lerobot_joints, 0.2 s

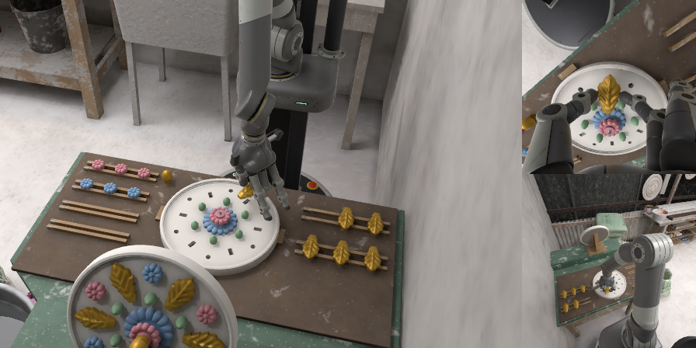R joints 23 18 24 133 -23 36 -47, 440 -8 861, -1 0 -100, 65 76 0, 37, tips 0 -32 176, 30 108 170, 0 28 178, -30 106 172. Torso joints 713. Camera 1484 138 1959, -70 -8 -70, -16 99 4
{"j1.pos": 23.0, "j2.pos": 18.3, "j3.pos": 23.7, "j4.pos": 133.0, "j5.pos": -23.5, "j6.pos": 36.3, "j7.pos": -46.6, "grip.pos": 24, "thumb_x.pos": 0.0, "thumb_y.pos": -31.8, "thumb_z.pos": 175.9, "index_x.pos": 30.3, "index_y.pos": 108.1, "index_z.pos": 170.2, "middle_x.pos": 0.0, "middle_y.pos": 28.5, "middle_z.pos": 177.8, "ring_x.pos": -30.3, "ring_y.pos": 106.1, "ring_z.pos": 171.6, "t1.pos": 713.4}

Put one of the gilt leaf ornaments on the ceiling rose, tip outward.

{"j1.pos": 26.6, "j2.pos": 19.9, "j3.pos": 26.5, "j4.pos": 133.0, "j5.pos": -26.7, "j6.pos": 35.4, "j7.pos": -51.4, "grip.pos": 15, "thumb_x.pos": 0.0, "thumb_y.pos": -21.2, "thumb_z.pos": 173.1, "index_x.pos": 30.3, "index_y.pos": 108.3, "index_z.pos": 170.4, "middle_x.pos": 0.0, "middle_y.pos": 12.7, "middle_z.pos": 173.0, "ring_x.pos": -30.3, "ring_y.pos": 108.1, "ring_z.pos": 170.6, "t1.pos": 713.3}
